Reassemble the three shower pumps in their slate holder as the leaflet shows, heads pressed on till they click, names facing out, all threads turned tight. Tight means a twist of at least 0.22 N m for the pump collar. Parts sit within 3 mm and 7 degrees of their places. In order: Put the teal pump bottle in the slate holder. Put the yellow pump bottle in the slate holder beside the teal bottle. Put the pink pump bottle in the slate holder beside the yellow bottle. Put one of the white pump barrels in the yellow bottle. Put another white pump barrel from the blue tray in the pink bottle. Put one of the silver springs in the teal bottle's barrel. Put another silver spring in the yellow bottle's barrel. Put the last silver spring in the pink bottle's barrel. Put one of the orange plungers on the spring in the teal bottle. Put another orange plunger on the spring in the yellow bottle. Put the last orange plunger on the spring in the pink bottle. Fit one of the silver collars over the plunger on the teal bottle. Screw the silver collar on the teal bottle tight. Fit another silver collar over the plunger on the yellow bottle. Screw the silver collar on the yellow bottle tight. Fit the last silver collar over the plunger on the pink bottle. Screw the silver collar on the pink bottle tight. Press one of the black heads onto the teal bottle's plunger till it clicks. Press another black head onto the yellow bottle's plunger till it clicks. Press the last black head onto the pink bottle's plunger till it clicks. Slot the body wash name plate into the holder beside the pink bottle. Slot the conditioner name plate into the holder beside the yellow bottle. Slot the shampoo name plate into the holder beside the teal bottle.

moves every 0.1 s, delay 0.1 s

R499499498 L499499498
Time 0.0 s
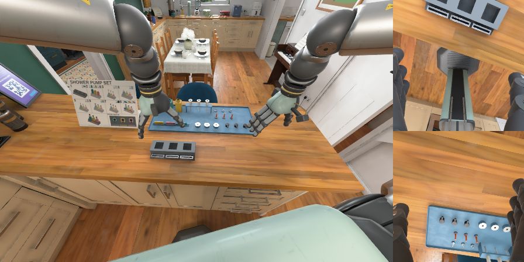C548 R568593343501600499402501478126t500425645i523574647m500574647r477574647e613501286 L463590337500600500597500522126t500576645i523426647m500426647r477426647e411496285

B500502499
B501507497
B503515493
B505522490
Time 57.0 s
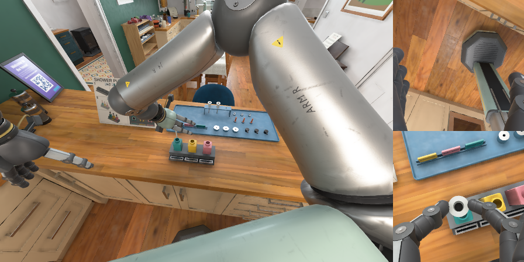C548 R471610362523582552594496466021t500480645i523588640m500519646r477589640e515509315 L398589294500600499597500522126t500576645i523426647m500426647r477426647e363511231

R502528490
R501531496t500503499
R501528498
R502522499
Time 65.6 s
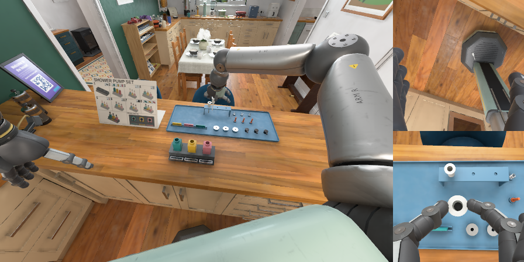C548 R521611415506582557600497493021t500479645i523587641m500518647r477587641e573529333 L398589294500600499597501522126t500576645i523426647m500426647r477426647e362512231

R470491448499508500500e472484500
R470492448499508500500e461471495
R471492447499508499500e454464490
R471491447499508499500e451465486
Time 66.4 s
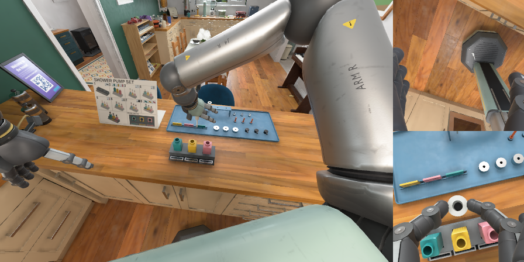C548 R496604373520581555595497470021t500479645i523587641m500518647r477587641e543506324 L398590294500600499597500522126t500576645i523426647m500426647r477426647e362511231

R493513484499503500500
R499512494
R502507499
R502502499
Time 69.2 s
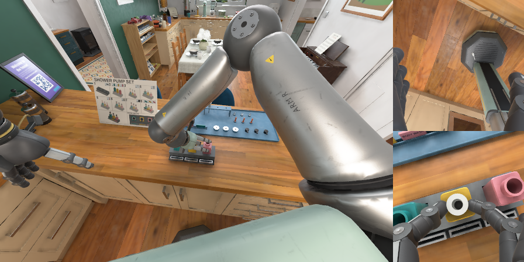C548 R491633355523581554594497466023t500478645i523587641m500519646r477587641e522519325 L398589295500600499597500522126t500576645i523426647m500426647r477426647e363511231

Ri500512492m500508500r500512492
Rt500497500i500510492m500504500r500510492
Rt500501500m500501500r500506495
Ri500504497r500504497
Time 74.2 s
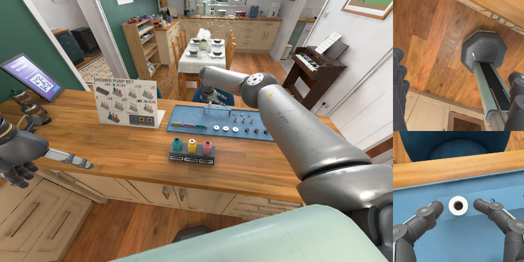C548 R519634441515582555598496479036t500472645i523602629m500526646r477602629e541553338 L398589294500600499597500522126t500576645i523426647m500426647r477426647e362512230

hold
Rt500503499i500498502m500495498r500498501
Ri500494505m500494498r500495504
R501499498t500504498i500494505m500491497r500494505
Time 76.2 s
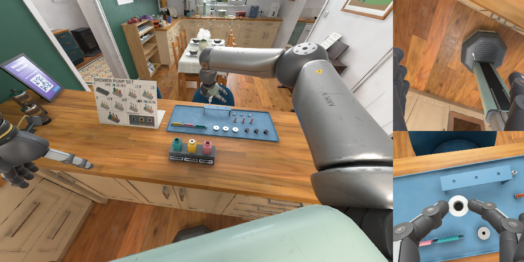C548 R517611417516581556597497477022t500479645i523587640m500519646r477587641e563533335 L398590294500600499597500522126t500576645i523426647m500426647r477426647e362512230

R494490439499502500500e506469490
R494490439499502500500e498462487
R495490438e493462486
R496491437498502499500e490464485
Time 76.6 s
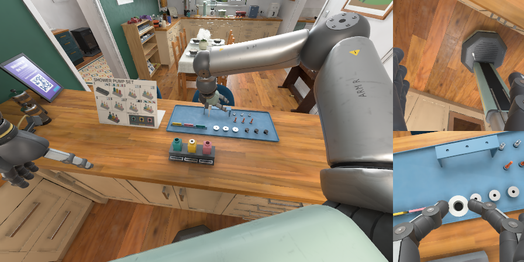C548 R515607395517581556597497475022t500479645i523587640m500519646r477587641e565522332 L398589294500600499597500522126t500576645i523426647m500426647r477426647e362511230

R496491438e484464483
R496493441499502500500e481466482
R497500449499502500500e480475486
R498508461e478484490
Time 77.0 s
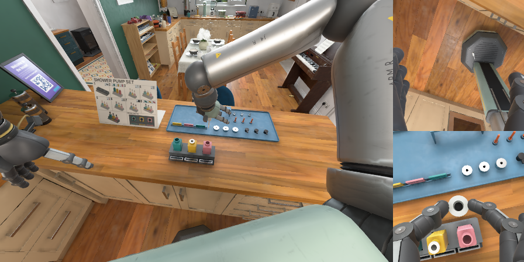C548 R513604370518581556596497473022t500479645i523587640m500519646r477587641e560506324 L398590294500600499597500522126t500576645i523426647m500426647r477426647e362512231

R499513478e482494497
R501513492499501500500e490503503
R502509498
hold
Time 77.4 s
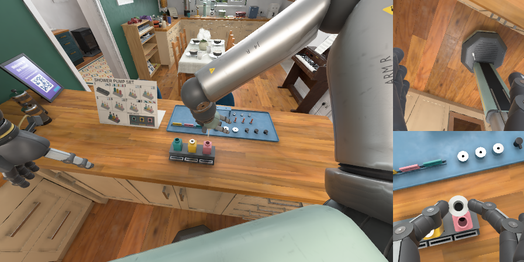C548 R512609362519581555596496472022t500479645i523587640m500519646r477587641e554502322 L398590295500600499597500522126t500576645i523426647m500426647r477426647e362511231

hold
hold
R500499493
R499500488
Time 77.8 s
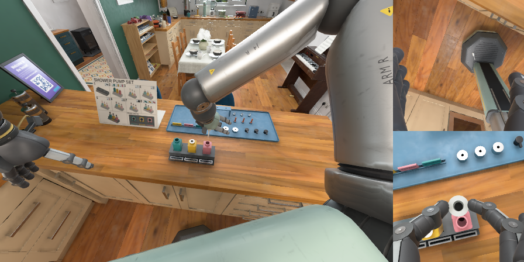C548 R512609362519582555596496472022t500479645i523587640m500519646r477587641e554503323 L398590294500600499597500522126t500576645i523426647m500426647r477426647e362512231

R499504481
R499509477
R500518483
R501526493
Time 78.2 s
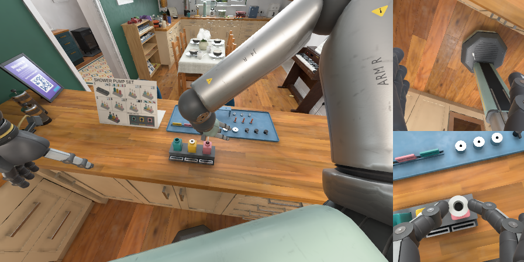C548 R511612354519582555596496472022t500479645i523587640m500519646r477587641e550503323 L398590294500600499597500522126t500576645i523426647m500426647r477426647e362512231

R501529498
R501526500
R502520500e490513506
R502517498
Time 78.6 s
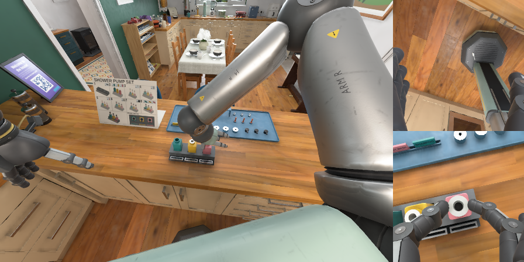C548 R511624353519582554596496472022t500479645i523587640m500519646r477587641e545511327 L398590294500600499597500522126t500576645i523426647m500426647r477426647e362511231

R501517497
R501518498
R502516499
R502511500t500504499m500495499
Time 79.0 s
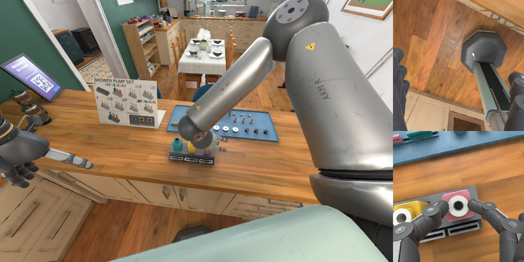C548 R511631353519582555596496472022t500479645i523587640m500519646r477587641e541516329 L398590294500600499597500522126t500576645i523426647m500426647r477426647e362512231

Rt500501500m500498500
Rt500499500m500501500
hold
Rt500499500m500501500
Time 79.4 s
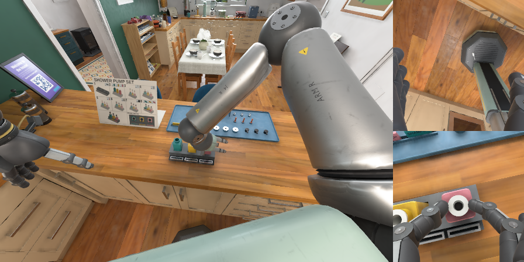C548 R511633353519581555596496472024t500478645i523587640m500520647r477587641e540518330 L398590294500600499597500522126t500576645i523426647m500426647r477426647e362511231

Rt500499500m500501500
Rt500497500m500503500
Rt500493500i500505497m500506500r500505497
Ri500510493m500506500r500510493
Rt500496500i500511492r500511492
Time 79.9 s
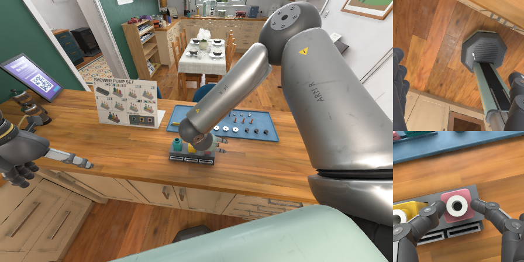C548 R511633353519582555596496472033t500474645i523589639m500524647r477589639e540518330 L398590294500600499597500522126t500576645i523426647m500426647r477426647e362511231

Ri500510493r500510492
Ri500507495r500507494
Ri500504497
Rr500503498
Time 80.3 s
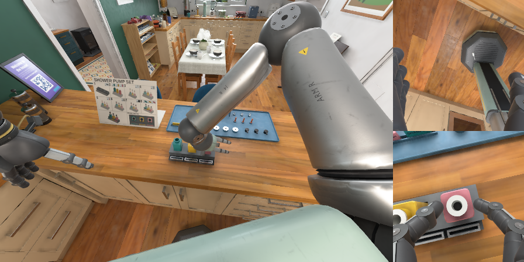C548 R511633353519582555596496472038t500471645i523602630m500527647r477600631e540518330 L398590294500600499597500522126t500576645i523426647m500426647r477426647e362511231

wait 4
R501500500
hold
hold
hold
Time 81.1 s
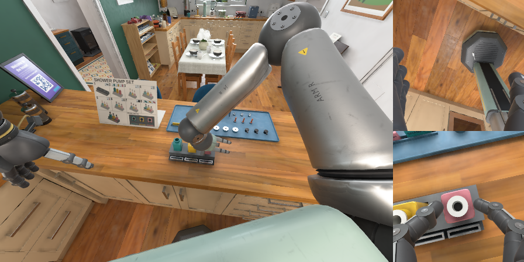C548 R511634353519582555596496472038t500471645i523602630m500527647r477603629e540518330 L398590294500600499597500522126t500576645i523426647m500426647r477426647e362511231

R502493499 L502500498
R501486498 L501502498
R499477491499500500500 L501504497
R495472482498498500500 L501506495
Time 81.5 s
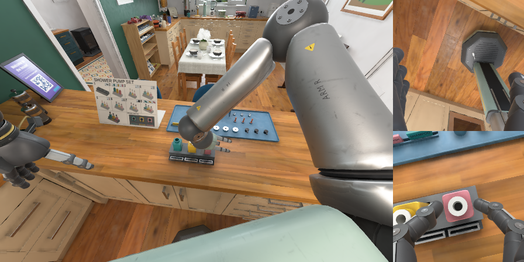C548 R511630353519582554596496472038t500471645i523602630m500527647r477603629e541516329 L398591294500600499597500522126t500576645i523426647m500426647r477426647e362512231

R488483466494494500500 L501509494
R483498452491490500500e490493494 L501511494
R481507446490489500500e483499497 L500514493
R480510445490489500500e479504499 L499515493
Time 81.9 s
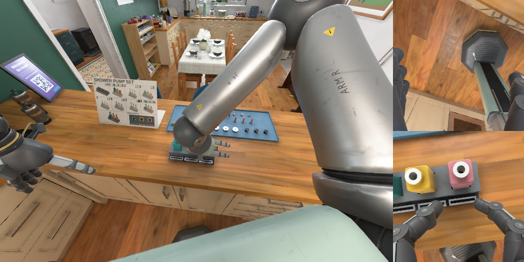C548 R505624337513587548598494483038t500471645i523602630m500527647r477603629e540510326 L397595292500600499598500522126t500576645i523426647m500426647r477426647e360515230

R480512445489489500500e476507498 L500516492
R481512445489490501500e474508496 L501518491
R481511445490490501500e473510497 L501519491e493518499
R481512445490489501500e472514497 L501520490
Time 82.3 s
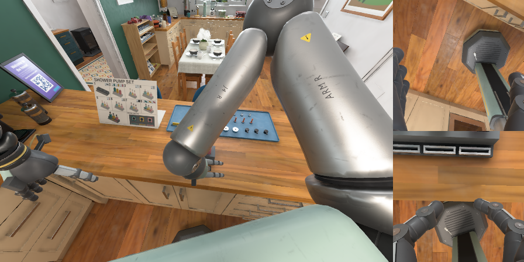C548 R496630313506593536600493499038t500471645i523602630m500527647r477603629e529512324 L397603289500600499598500522126t500576645i523426647m500426647r477426647e358520229

R480516446489489500500e471518497 L500521490
R482520448489489500500 L499521490
R485529453490489500500 L500522490
R487538459491489500500e472547503 L500522490
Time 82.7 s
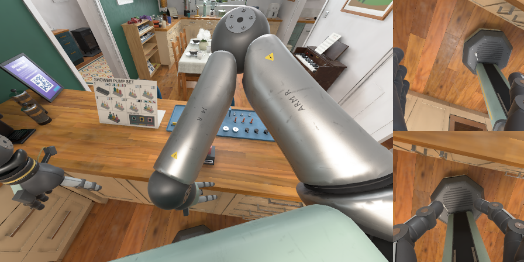C548 R487638291502597522598494517038t500471645i523602630m500527647r477603629e516519322 L396612285500600499598500522126t500576645i523426647m500426647r477426647e356527228

R491546468494490500500e477560505 L500521490e494520496
R495553475495491500500e486571507 L501521490
R498556482497492499500e498577507 L501521490
R500557486497492499500e504572503 L500520491
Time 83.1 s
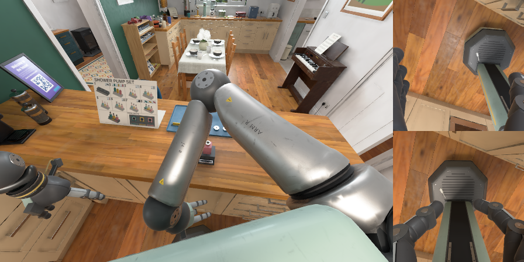C548 R483660278501599513595495532038t500471645i523602630m500527647r477603629e506544324 L396622281500600499598500522126t500576645i523426647m500426647r477426647e354536226

R501557487497492500500e511569499 L500519491e497519495
R500558488498492500500e518570496 L500518491e497520494
R500558488497493499500e525571492 L500517491e498518493
R500557488497493499500e530568487 L500515492e499514494
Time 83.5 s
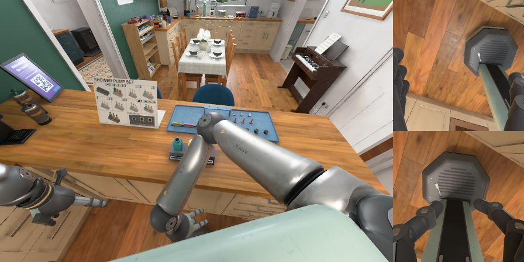C548 R483686272502600509590495544038t500471645i523602630m500527647r477603629e509576323 L396631277500600499598500522126t500576645i523426647m500426647r477426647e352543223

R501558488498492500500e531563482 L501514493e499512495
R501557488498492500500e527554479 L501512494
R500551490498493500500e520541479 L501510495
R500542492498494500500e514530481 L501508496
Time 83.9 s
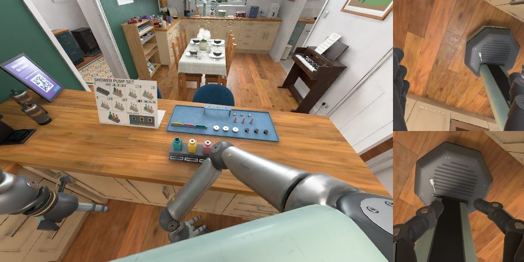C548 R483711267503600505584495554038t500471645i523602630m500527647r477603629e521603316 L395637275500600499598501522126t500576645i523426647m500426647r477426647e352548221

R500529494498496500500e510520486 L501505497
R500517497e507513491 L500503498
R500507499500499501500e504505496
hold
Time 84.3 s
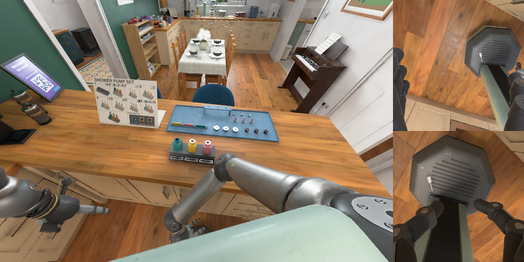C548 R483722265504600502581495558038t500471645i523602630m500527647r477603629e526613309 L395640274500600499598501522126t500576645i523426647m500426647r477426647e352550221

L502499499
hold
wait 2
R500499498
R496499494500500501500
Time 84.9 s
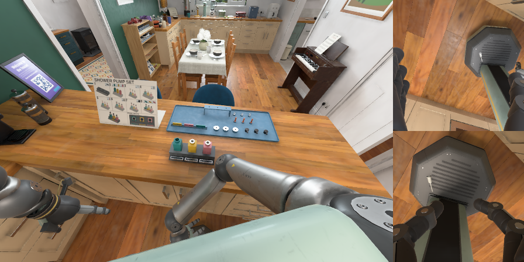C548 R483723265503600503581496559038t500471645i523602630m500527647r477603629e526613309 L395640274500600499598501522126t500576645i523426647m500426647r477426647e352550221

R490499488499499503500e501508492
R483498480499499505500e504515487
R478496474500499506500e504519481
R474494470500499506500e503521475
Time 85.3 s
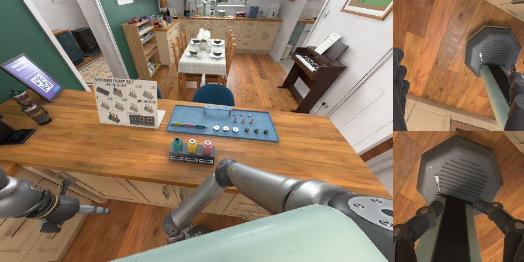C548 R477722258498600501580500560038t500471645i523602630m500527647r477603629e527616306 L395640274500600499598501522126t500576645i523426647m500426647r477426647e352549221

R472493467500499506500e505522470
R472491466500499506500e506524465
R475490468501500505500e508524462 L501499499
R481491471502501503500e508522460
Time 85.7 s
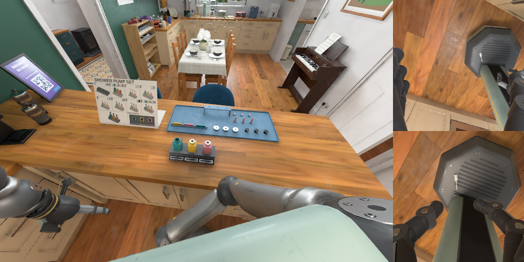C548 R464719244490600501579507561038t500471645i523602630m500527647r477603629e529626293 L395640274500600499598501522126t500576645i523426647m500426647r477426647e352550221

R487492474502502500500e508520457
R493493477501502498500e508517457
R499494479501502496500e508514459
R504496482501502494500e508510462
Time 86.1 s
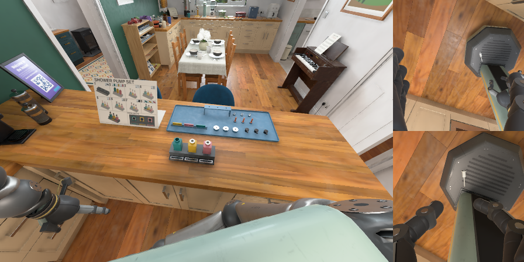C548 R459715233492600503580505560038t500471645i523602630m500527647r477603629e532635275 L395640274500600499598501522126t500576645i523426647m500426647r477426647e352550221

R507498484500501494500e507507466
R509499486500500494500e506505472
R510499490500500495500
R508499493500500496500
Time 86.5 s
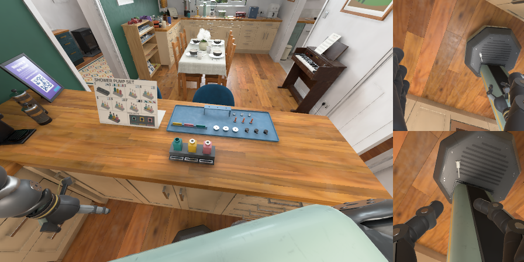C548 R462715227501600503581498559038t500471645i523602630m500527647r477603629e536639260 L395640274500600499598501522126t500576645i523426647m500426647r477426647e352550221

R504499496
R501499498
hold
hold
R501500499
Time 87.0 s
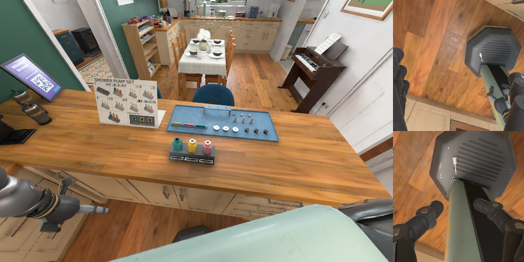C548 R463715226504600503581495559038t500471645i523602630m500527647r477603629e536639257 L395640274500600499598501522126t500576645i523426647m500426647r477426647e352549221

R501502499e501503498 L502501499e500507497
R501505499e501506498 L502505499e500510497
R501508500e500509499 L501509499e500512498
R501512500e499512499 L501511500e500513498
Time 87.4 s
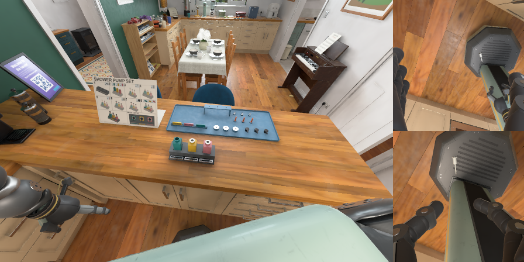C548 R463715226504600503581495559038t500471645i523602630m500527647r477603629e537639256 L395640274500600499598500522126t500576645i523426647m500426647r477426647e352550221

R501515500e499516499 L501514499e500516498
R501518499e499519499 L501517500e500519498
R501520499e499521499 L501520499e500522498
R501523499e498521501 L502523499e500523499
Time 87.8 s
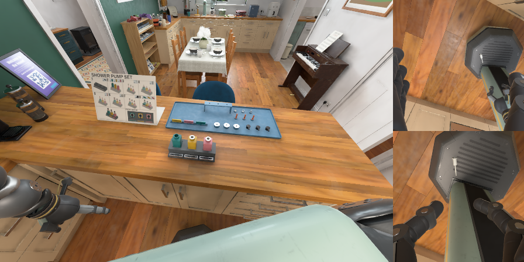C548 R463715226504600503581496559038t500471645i523602630m500527647r477603629e537638257 L395640274500600499598501522126t500576645i523426647m500426647r477426647e352549221

R501526500e497520503 L502526499e500523500
R501524500e497520502 L501524500e500522499
R501522500e498521500 L501521500e500522498
R500522499e499522500 L501521499e500523498
